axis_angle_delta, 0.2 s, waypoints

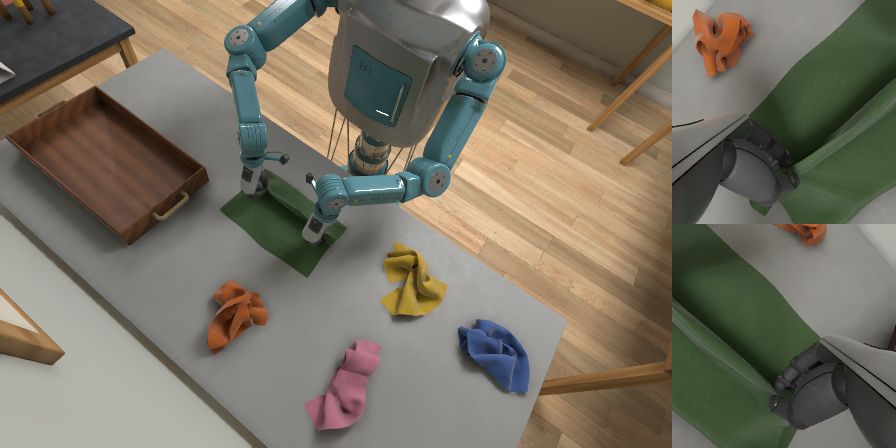R 513 -108 843, -49 0 -87, 87 0 -49, 0, tips 16 42 122, 21 55 124, 4 57 124. L 516 117 845, -49 0 -87, -87 0 49, 1, tips 15 -41 122, 20 -55 124, 4 -57 124. Base. Camera 949 357 1792, -44 -20 -87, -60 79 12

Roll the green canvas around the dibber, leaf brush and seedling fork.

right position: 1.0 0.0 -0.5; rotation: -0.32 -0.95 0.00 1.6; thumb: 0.0 0.2 -0.1; index: 0.0 -0.2 0.0; middle: 0.0 0.0 0.0
left position: 1.2 0.1 -0.5; rotation: 0.00 -0.95 0.32 1.6; gripper: 0.0; thumb: 0.0 -0.3 -0.1; index: 0.0 0.3 -0.1; middle: 0.0 0.0 0.0
base: 0.0 0.0 0.0
